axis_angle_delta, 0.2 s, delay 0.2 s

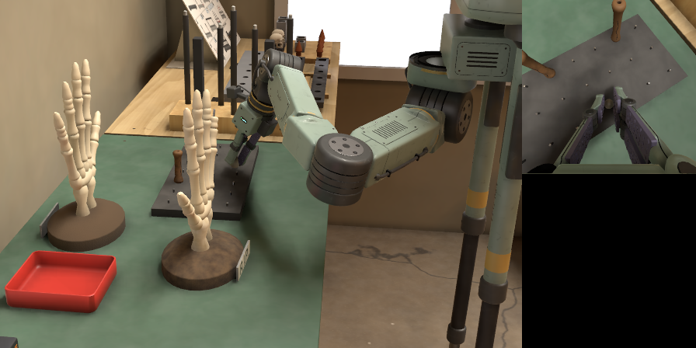R 645 -71 858, 41 -23 -88, -49 -87 0, 14. Base. Camera 386 1456 1491, 12 -91 -40, -99 -14 1

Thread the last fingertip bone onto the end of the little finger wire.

position: 0.1 2.2 7.1; rotation: 0.51 0.18 -0.84 6.8; gripper: 0.7
base: 0.0 0.0 0.0
